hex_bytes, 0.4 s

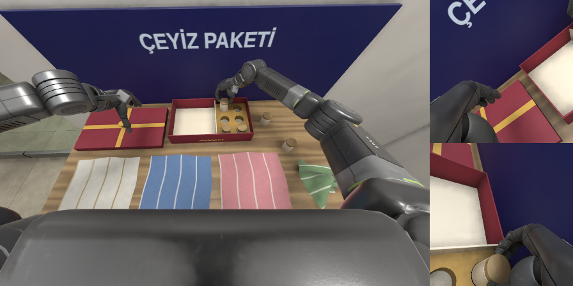R 48 524 536, 0 100 0, -82 0 57, 37, tips 15 20 124, 24 72 125, 6 72 126, -10 43 56, -22 42 51. L -292 402 336, 0 100 0, 0 0 -100, 96, tips 15 12 123, 21 -106 124, 4 -106 125, -13 -107 122, -28 -104 102. Base. Head 0 60. Camera 614, 0 87 49, 100 0 0

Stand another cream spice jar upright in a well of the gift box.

7FF8008D1800800800C31800800800800800800800800800800800800800800800800800800800800800000800800800800800800800800800800800800800800800800800800800800
